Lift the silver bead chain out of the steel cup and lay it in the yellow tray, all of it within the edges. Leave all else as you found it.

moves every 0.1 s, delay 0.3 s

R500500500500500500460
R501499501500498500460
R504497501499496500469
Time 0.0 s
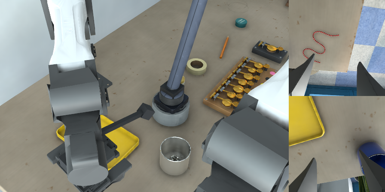C546 R482647341500600503574502432075 L534630301500600501573501432075

R507494502498492500500
R513490505496487500500
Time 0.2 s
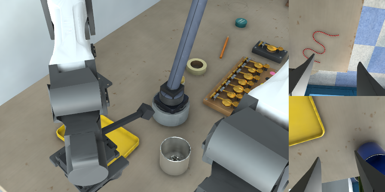C546 R482647341500600503574502433049 L534630301500600501573501432075

R517487506495483500500
R517484508495481500500
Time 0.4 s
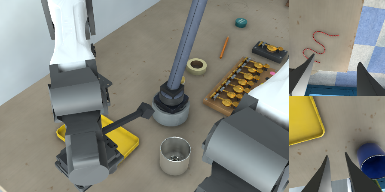C546 R483647341499600503576502435029 L534630301500600501573501432075

R517485508494480499500
R518486508494480499500
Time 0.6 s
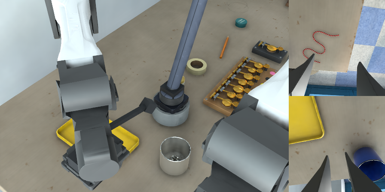C546 R486645342499600500582501443029 L534630301500600501573501432075

R518489508494481500500
R519492508495481500500
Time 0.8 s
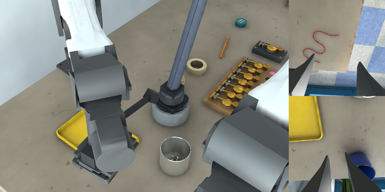C546 R489643344500600498589499454029 L534630301500600501573501432075

R520495508494480500500
R520497508494480500500
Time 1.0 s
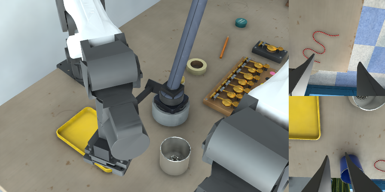C546 R493641345501600494594497466029 L534630301500600501573501432075

R519497508495481500500
R519497508495481500500
